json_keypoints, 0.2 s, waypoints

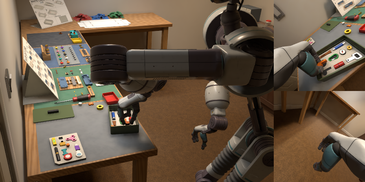R 74 -415 515, 0 -1 -100, 50 -86 1, 60, tips 21 18 153, 30 98 155, 6 98 154. L 495 -20 904, 1 2 -100, -97 -25 -1, 5, tips 22 -40 153, 24 -76 155, 9 -56 78. Base. Camera 362 1173 1676, 7 -89 -45, -100 -9 2
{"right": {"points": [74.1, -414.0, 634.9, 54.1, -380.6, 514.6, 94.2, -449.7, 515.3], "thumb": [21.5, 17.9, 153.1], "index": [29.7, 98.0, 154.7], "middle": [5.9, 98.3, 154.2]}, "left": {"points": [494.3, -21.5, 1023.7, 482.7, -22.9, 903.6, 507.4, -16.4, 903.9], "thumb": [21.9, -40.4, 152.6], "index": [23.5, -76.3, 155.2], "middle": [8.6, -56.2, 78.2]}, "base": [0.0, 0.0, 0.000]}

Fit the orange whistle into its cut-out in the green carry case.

{"right": {"points": [74.2, -414.3, 634.9, 54.2, -380.8, 514.5, 94.3, -450.1, 515.2], "thumb": [22.1, 17.6, 153.1], "index": [29.7, 98.1, 154.7], "middle": [5.9, 98.4, 154.3]}, "left": {"points": [493.4, -21.0, 1004.7, 484.5, -21.7, 884.6, 503.9, -16.6, 884.9], "thumb": [23.3, -49.4, 150.0], "index": [24.9, -67.2, 152.6]}, "base": [0.1, 0.2, 0.000]}
